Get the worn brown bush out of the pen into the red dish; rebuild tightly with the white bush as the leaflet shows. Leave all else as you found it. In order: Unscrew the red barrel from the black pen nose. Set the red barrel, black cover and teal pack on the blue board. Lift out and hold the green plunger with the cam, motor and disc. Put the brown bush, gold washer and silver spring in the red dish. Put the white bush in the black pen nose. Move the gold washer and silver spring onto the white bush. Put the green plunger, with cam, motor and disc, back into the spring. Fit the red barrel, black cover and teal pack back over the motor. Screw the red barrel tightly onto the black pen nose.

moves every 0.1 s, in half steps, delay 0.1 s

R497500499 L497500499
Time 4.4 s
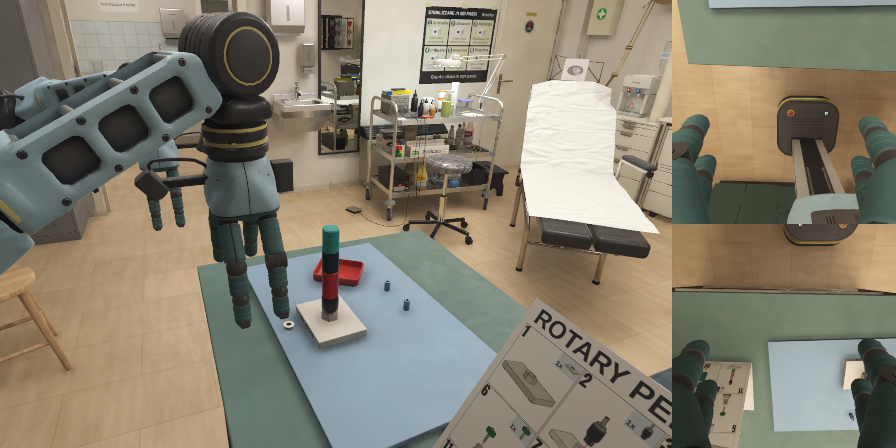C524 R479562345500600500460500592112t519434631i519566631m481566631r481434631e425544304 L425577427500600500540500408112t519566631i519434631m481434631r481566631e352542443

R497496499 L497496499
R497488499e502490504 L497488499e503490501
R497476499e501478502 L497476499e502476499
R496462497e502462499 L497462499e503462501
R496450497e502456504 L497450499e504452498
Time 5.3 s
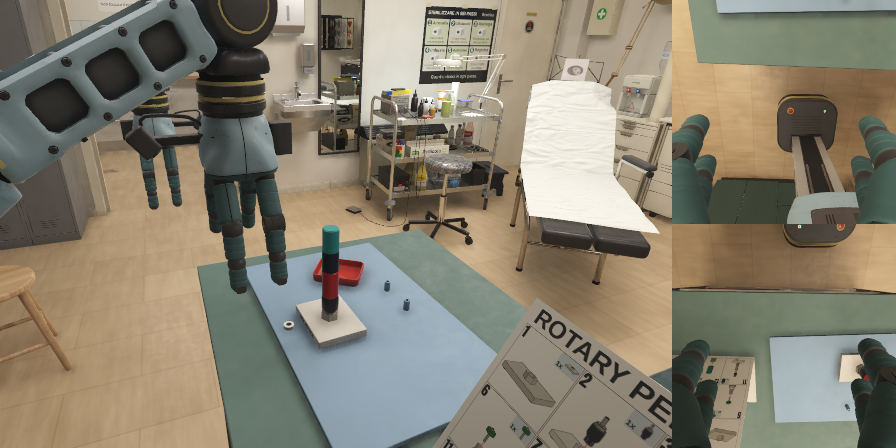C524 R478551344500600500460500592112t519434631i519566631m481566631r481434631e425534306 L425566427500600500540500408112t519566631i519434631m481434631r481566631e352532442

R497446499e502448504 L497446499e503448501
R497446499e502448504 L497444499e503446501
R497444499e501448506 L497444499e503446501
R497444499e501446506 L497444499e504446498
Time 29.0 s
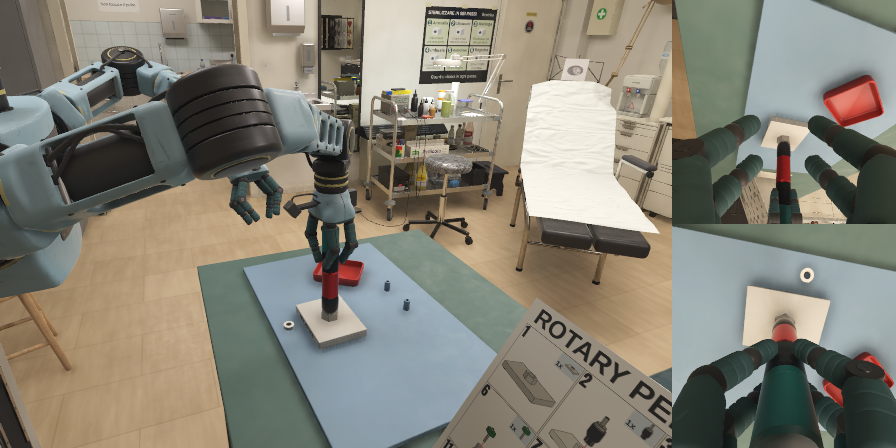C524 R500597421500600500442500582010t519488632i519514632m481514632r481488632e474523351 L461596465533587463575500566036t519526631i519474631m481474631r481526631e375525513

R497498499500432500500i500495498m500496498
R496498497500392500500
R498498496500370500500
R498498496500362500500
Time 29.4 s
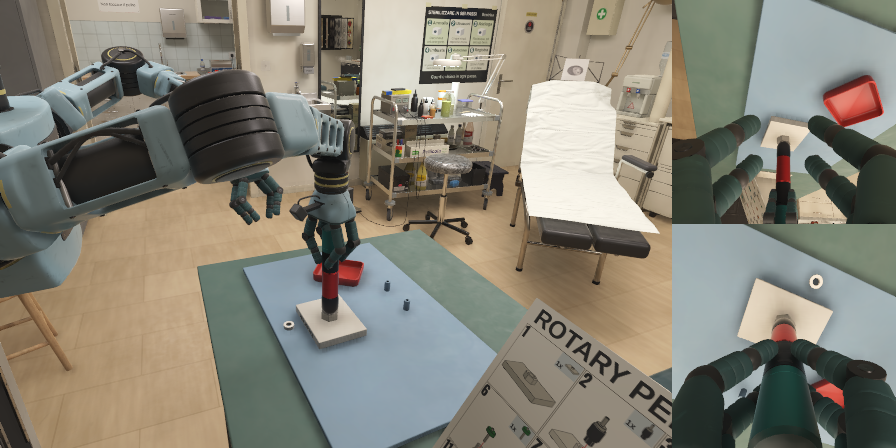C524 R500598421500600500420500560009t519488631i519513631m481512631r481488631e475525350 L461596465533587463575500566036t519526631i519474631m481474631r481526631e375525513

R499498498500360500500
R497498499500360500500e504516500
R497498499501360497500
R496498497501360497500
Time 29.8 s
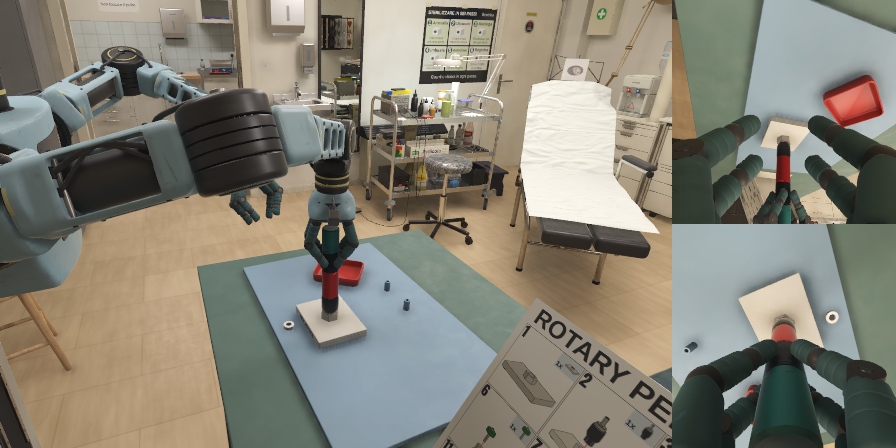C524 R501598421499600500401499484009t519488631i519513631m481512630r481489631e476528349 L461596465533587463575500566036t519526631i519474631m481474631r481526631e375525513

R498498496502360499500
R499498498500360500500
R499498498500360500500e503510505
R499498498500360500500
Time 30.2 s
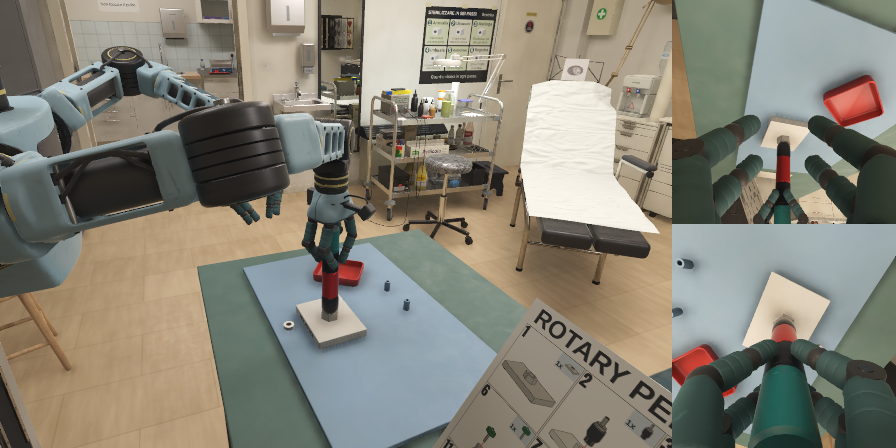C524 R500598421500600500444500417009t519488631i519513631m481512630r481489631e477530348 L461596465533587463575500566036t519526631i519474631m481474631r481526631e375525513

R496498497502358499500
R496498497502358499500
R498498496502360499500
R499498498499360498500
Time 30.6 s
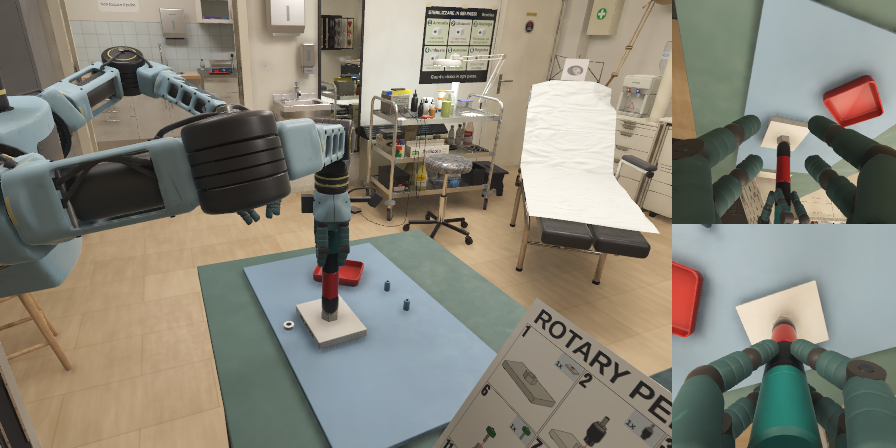C524 R500598421500600500523500403009t519488631i519513631m481512630r481489631e477532348 L461596465533587463575500566036t519526631i519474631m481474631r481526631e375525513

R499498498499360498500
R497498499500360500500e501508502
R497496499500360500500
R499498498500360500500
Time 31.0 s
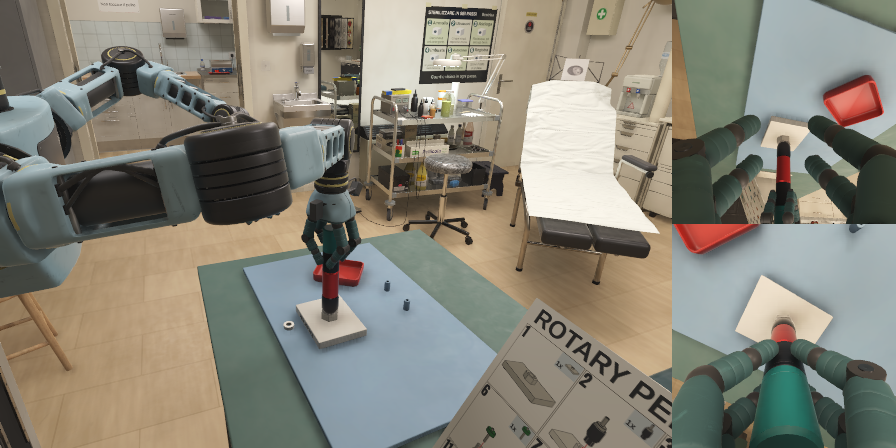C524 R500598421500600500587500451008t519488631i519513631m481512630r481489631e477534348 L461596465533587463575500566036t519526631i519474631m481474631r481526631e375525513

R499498498500360500500
R498498496500360500500
R497496499500360500500e500506500
R497498499500384500500t500501500i500497499m500499500r500502499
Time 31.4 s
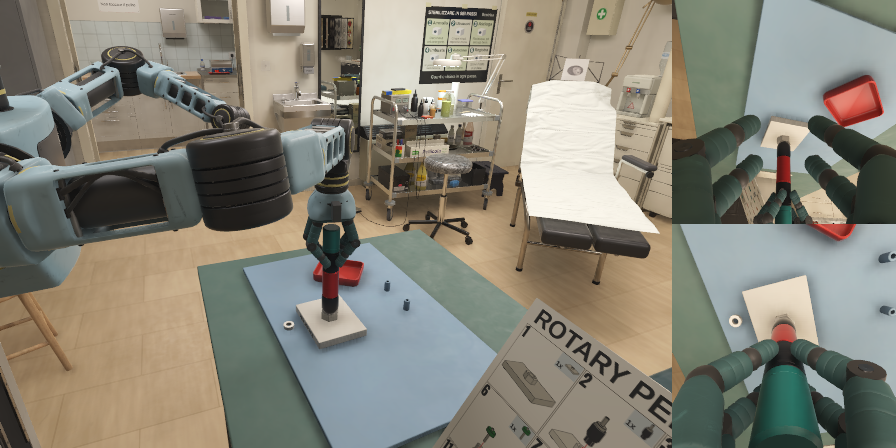C524 R500597421500600500595500530008t519488631i519513631m481512630r481489631e478536347 L461596465533587463575500566036t519526631i519474631m481474631r481526631e375525513

R497498499500428500500t500499500i500499500m500499500r500499500
R499498498500468500500t500498500i500502500m500502500r500498500
Rt500496500i500505500m500504500r500496500
Rt500494500i500506500m500507500r500494500
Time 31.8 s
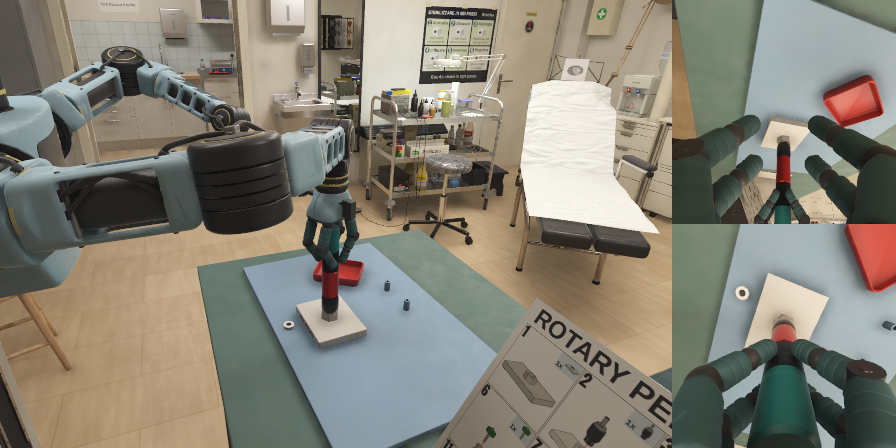C524 R500597421500600500568500573010t519487631i519514631m481513631r481487631e478536347 L461596465533587463575500566036t519526631i519474631m481474631r481526631e375525513

Rt500493500i500506500m500507500r500493500
Rt500496500i500503500m500504500r500496500
hold
R496498497500524500500
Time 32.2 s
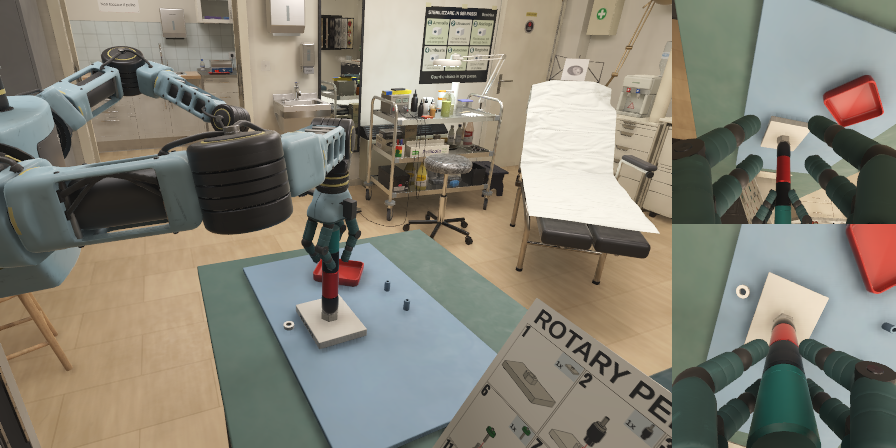C524 R501597421500600500568500574023t519480631i519520631m481520631r481481631e478536347 L461596465533587463575500566036t519526631i519474631m481474631r481526631e375525513

R496498497500568500500
R496498497500610500500
R499498498500634500500e498490505
R499498498500640500500
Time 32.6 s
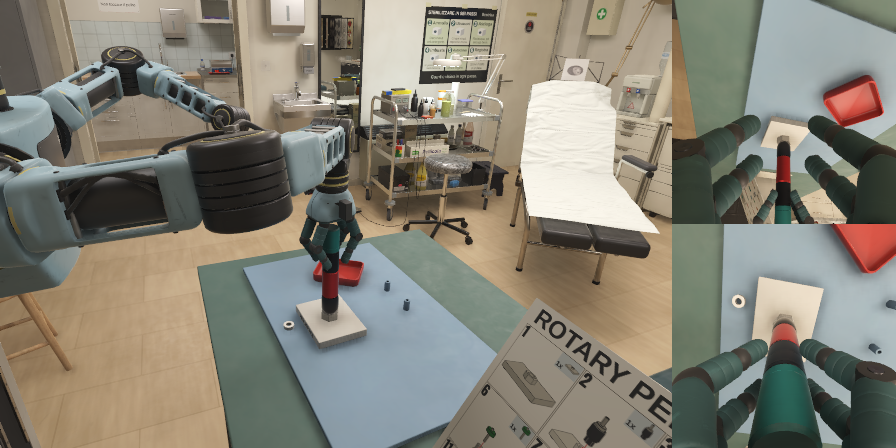C524 R500597420500600500587500550023t519480631i519520631m481520631r481481631e478536347 L461596465533587463575500566036t519526631i519474631m481474631r481526631e375525513

R499498498500642500500
R497500499502642499500
R497500499502642499500
R497500499500642500500e497486506
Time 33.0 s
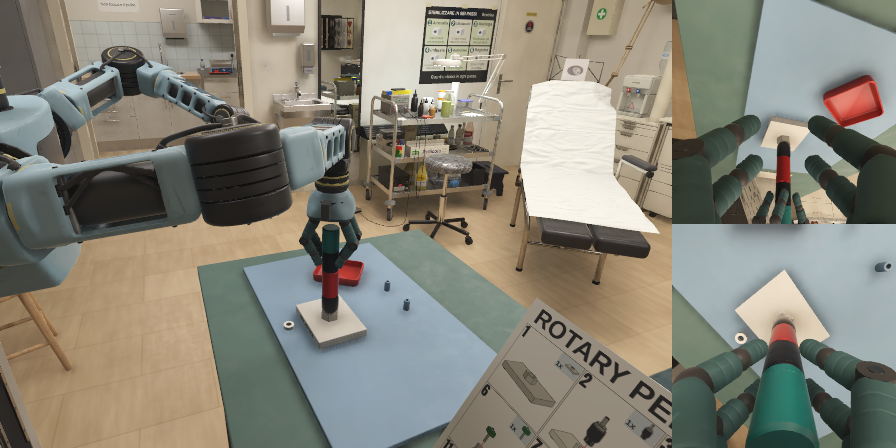C524 R501597421500600500595500470023t519480631i519520631m481520631r481481631e477534348 L461596465533587463575500566036t519526631i519474631m481474631r481526631e375525513

R498498496500642500500
R499498498500640500500
R499498498500640500500
R497498499500642500500
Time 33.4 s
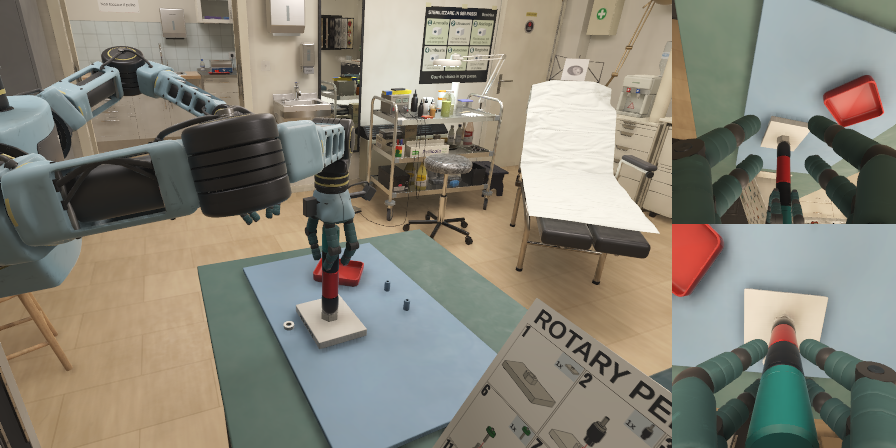C524 R500597420500600500542500409023t519480631i519520631m481520631r481481631e477532348 L461596465533587463575500566036t519526631i519474631m481474631r481526631e375525513

R497498499500642500500
R497498499500642500500e497488506
R498500496500642500500
R498500496500642500500
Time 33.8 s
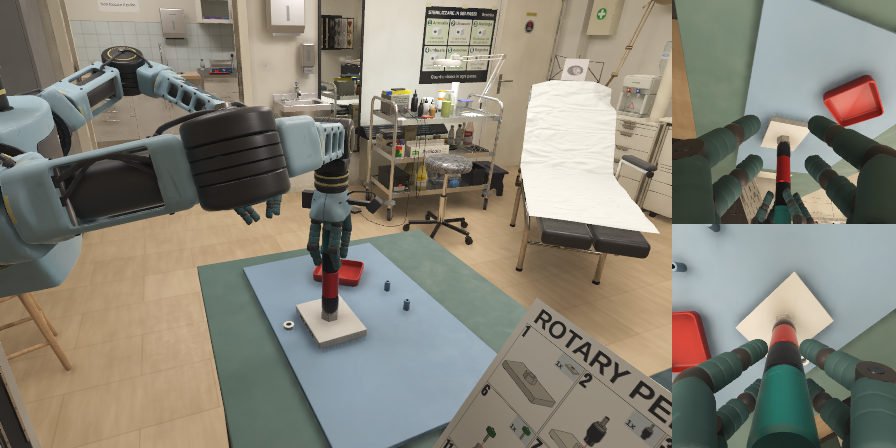C524 R500597421500600500462500408023t519480631i519520631m481520631r481481631e477531348 L461596465533587463575500566036t519526631i519474631m481474631r481526631e375525513

R499498498500642500500
R497498499500640500500e494482510
R497498499501640502500
R497498499500642500500
